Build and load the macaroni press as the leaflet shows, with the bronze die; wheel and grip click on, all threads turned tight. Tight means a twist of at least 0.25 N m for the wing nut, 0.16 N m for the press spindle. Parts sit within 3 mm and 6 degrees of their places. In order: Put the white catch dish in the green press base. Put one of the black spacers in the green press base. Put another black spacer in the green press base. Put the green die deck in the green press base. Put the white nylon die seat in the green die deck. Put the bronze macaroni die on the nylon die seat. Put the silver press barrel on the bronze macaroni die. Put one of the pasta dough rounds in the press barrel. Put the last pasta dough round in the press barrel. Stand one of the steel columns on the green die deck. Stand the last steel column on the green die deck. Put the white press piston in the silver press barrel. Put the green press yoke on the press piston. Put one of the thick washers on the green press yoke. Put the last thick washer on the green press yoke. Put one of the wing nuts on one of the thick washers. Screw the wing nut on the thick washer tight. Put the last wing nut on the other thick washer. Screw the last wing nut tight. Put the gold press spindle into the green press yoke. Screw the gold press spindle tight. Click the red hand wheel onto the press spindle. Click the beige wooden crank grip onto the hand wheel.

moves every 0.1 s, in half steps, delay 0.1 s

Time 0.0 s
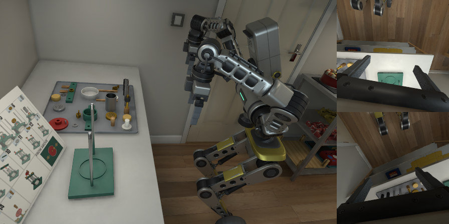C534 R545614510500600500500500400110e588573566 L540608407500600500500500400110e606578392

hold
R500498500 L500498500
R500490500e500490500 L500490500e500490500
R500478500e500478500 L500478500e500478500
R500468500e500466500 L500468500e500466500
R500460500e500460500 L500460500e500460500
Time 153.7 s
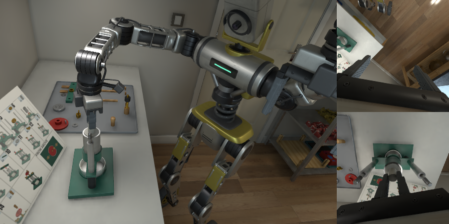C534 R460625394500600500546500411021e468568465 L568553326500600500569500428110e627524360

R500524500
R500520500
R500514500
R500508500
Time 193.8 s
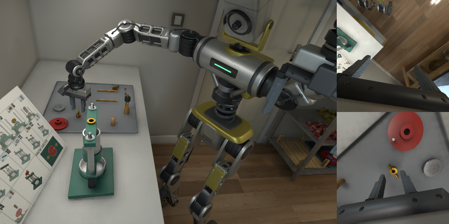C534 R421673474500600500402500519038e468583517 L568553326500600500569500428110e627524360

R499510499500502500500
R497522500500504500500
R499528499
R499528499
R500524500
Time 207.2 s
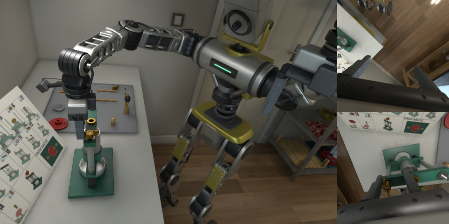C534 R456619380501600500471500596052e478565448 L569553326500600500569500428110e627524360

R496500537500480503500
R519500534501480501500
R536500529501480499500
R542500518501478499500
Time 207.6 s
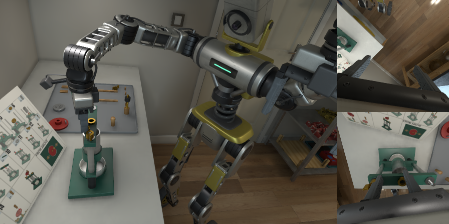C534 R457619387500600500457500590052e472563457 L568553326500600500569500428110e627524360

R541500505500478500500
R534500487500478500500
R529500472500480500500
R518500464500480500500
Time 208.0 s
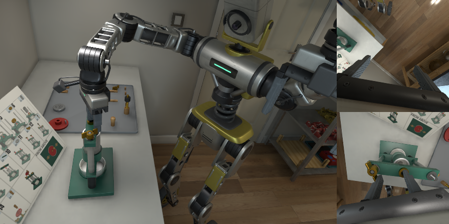C534 R464619387500600500443500582051e471562459 L568553326500600500569500428110e627524360

R508500459499478499500
R487500454499478499500
R468500453500480500500
R457500461500480500500
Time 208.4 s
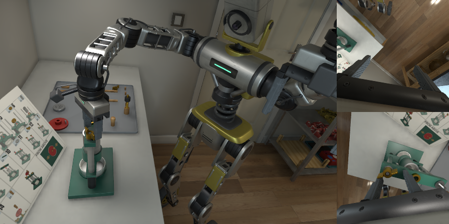C534 R464619378500600500431500572052e476564451 L569553326500600500569500428110e627524360

R455502471500480500500
R456502492499480501500
R459500509499480501500
R463500522500480500500
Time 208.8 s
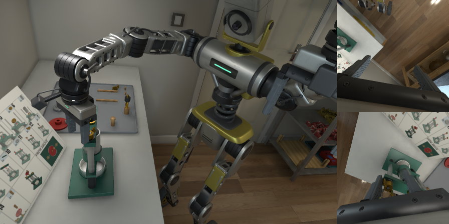C534 R456619374500600500421500561052e483567440 L569553326500600500569500428110e627524360

R473500526501480501500
R488500537501480501500
R506500544500478500500
R520500541500478500500
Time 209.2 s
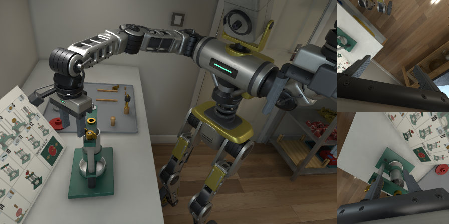C534 R451619380500600500412500548052e479567445 L568553326500600500569500428110e627524360

R528500535500480500500
R521500519
hold
hold
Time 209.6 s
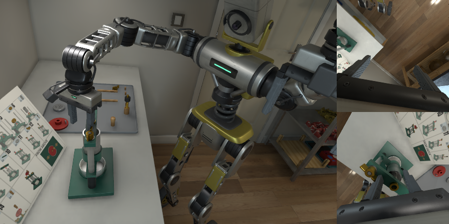C534 R455619386500600500408500538052e473565456 L568553326500600500569500428110e626524360

hold
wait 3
R500500497
hold
hold
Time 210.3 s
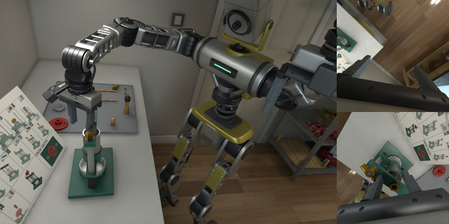C534 R455619386500600500408500538051e473565456 L568553326500600500569500428110e627524360

hold
R517500495500490500500
R531500489500482500500e504488496
R539500480500478500500e509494489
R533500471500478500500e515500475
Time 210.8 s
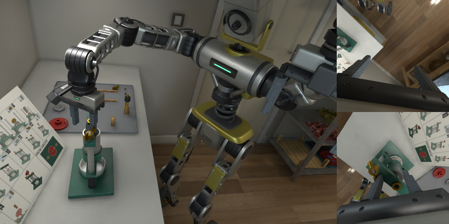C534 R458619385500600500405500532051e473564455 L568553326500600500569500428110e627524360

R521500458499478499500
R505500448499480499500
R493500446500482500500
R488500453500484500500
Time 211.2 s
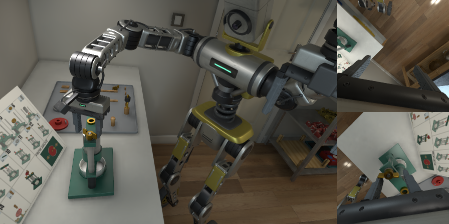C534 R462619377500600500401500517052e478565447 L568553326500600500569500428110e627524360

R488502470500488500500
R490500487500492500500
R499500501
R510500516499498501500
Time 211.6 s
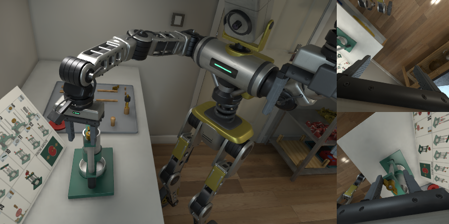C534 R461619370501600500400501508052e487568436 L569553326500600500569500428110e627524360

R518500527
R521498533500500500500
R515500522
hold
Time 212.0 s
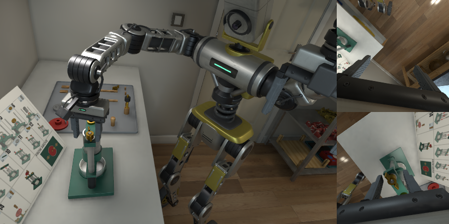C534 R464619375500600500400500507052e479565446 L568553326500600500569500428110e627524360

hold
hold
hold
hold
hold
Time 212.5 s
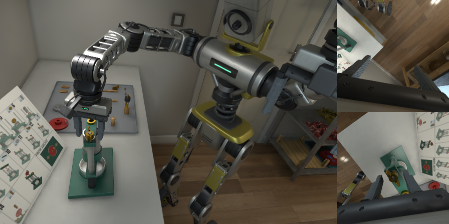C534 R464619376500600500400500507052e479565446 L568553326500600500569500428110e627524360

hold
R499500501
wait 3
R500500500500486500506
R500502500500472500460
R500502500500478500460
R500500500500492500460
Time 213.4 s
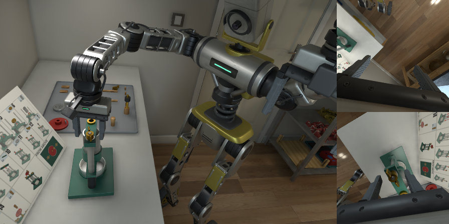C534 R464619375500600500400500497056e479566446 L568553326500600500569500428110e627524360

R500500500500500500475
R500500500500500500500
hold
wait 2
R500500500500506500500
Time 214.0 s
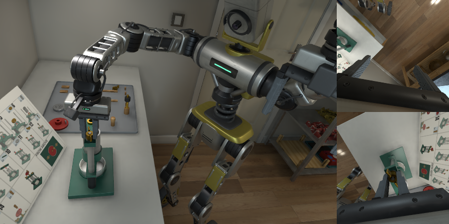C534 R464620375500600500400500493020e479566446 L568553326500600500569500428110e627524360

R500500500500542500500
R500500500500580500500
R500500500500600500500
R500500500500602500500
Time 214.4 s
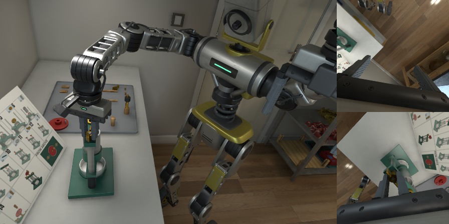C534 R464620375500600500405500531020e479565446 L568553326500600500569500428110e627524360

R500500500500602500500
R500500500500602500500
R500500500500604500500
R500500500500604500500
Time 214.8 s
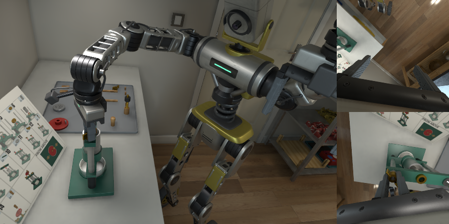C534 R464620375500600500452500588020e479565446 L568553326500600500569500428110e627524360

R500500500500604500500
R500500500500602500500
R500500500500602500500e503488500
R500500500500600500500
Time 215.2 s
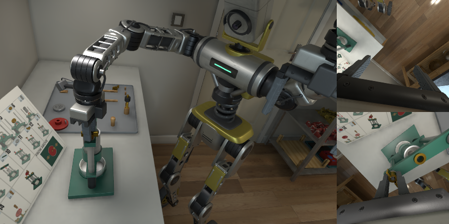C534 R464620375500600500525500597020e479564446 L568553326500600500569500428110e627524360

R500500500501586501500
R500500500501570501500
R500500500500562500500
R500500500500560500500
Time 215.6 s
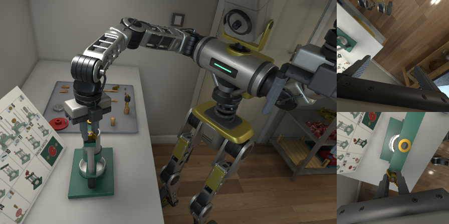C534 R464620375500600500575500566020e480562446 L568553326500600500569500428110e627524360

R500500500500560500500
R500500500500560500500
R500500500500560500500
R500500500500556500500
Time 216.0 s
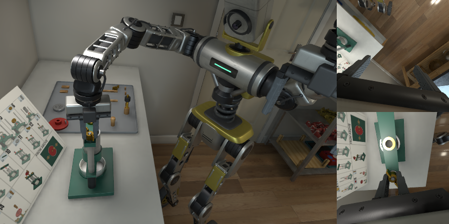C534 R464620375500600500596500528020e480562446 L568553326500600500569500428110e627524360

R500500500500536500500
R500500500500516500500
hold
hold
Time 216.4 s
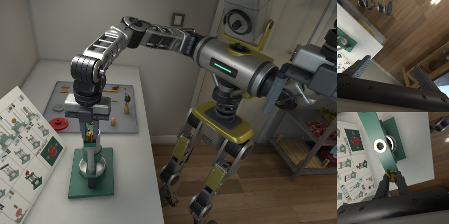C534 R464620375500600500600500509020e480561446 L568553326500600500569500428110e627524360

R500500500500504500538
hold
R500500500500502500500
hold
hold
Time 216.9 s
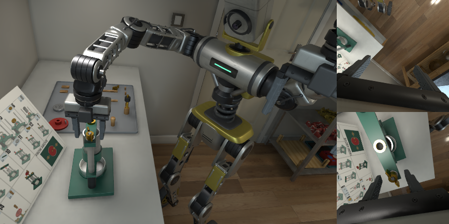C534 R464620375500600500600500507058e480561446 L568553326500600500569500428110e627524360

hold
R500500500500456500500
R500500500500410500500
R501502501500390500500
R501502501500390500500
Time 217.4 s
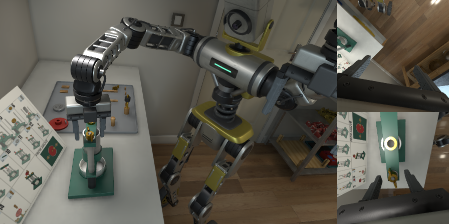C534 R464620375500600500588500547058e480562446 L568553326500600500569500428110e627524360

R500500500500390500500
R499500499500390500500
R499500499500390500500
R500500500501390499500
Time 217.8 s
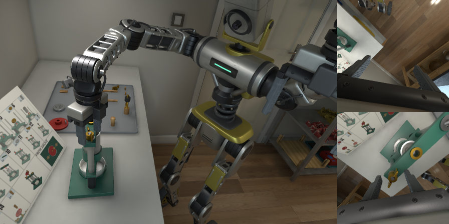C534 R464620375500600500527500596058e479563446 L568553326500600500569500428110e627524360

R501500501501390499500
R500500500500390500500
R500500500500390500500
R500500500499390499500
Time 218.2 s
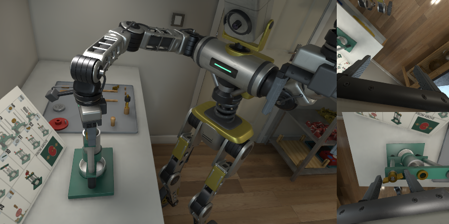C534 R464620376500600501449500586058e479565446 L568553326500600500569500428110e627524360

R500500500499390499500
R500500500500390500500
R500500500500390500500
R500500500500398500460
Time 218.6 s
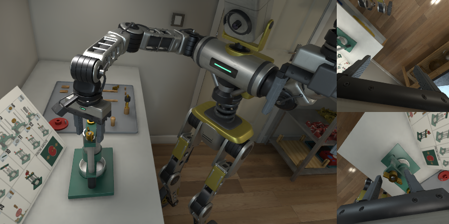C534 R464620376500600500403500523058e479566446 L568553326500600500569500428110e627524360

R500500500500434500460
R500500500500474500460
R500500500500496500480
hold
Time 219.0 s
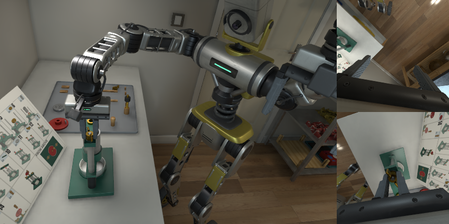C534 R464620376500600500401500484020e479567446 L568553326500600500569500428110e627524360

hold
R500500500500504500500
R500500500500524500500
R500500500500548500500
R500500500500560500500
R500500500500560500500e503488503
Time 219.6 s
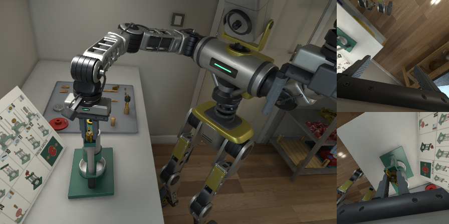C534 R464620376500600501400500504020e479566446 L568553326500600500569500428110e627524360

R501500499500540500500
hold
hold
R500500500500504500521
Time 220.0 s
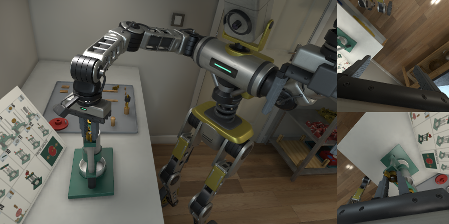C534 R464620376500600500403500525021e479565446 L568553326500600500569500428110e627524360

hold
R500500500500504500500
hold
R500498500
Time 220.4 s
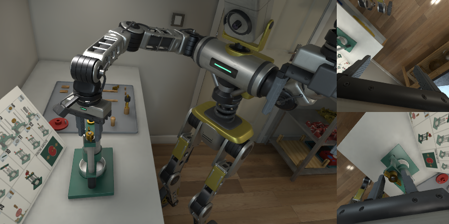C534 R464620375500600500404500527042e479565446 L568553326500600500569500428110e627524360

R500482500
R500460500
R500432503
R500414508
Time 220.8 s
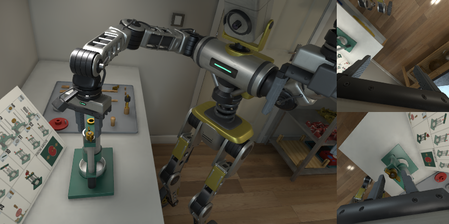C534 R464614376500600500404500527042e479563446 L568553326500600500569500428110e627524360

R498410535
R496426568
R491470595
R491514609500500500496
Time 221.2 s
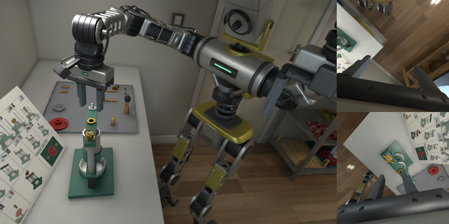C534 R463598388500600500404500527042e474553459 L569553326500600500569500428110e627524360

R491542612
R492550610501502499500
R493554609
R492554610
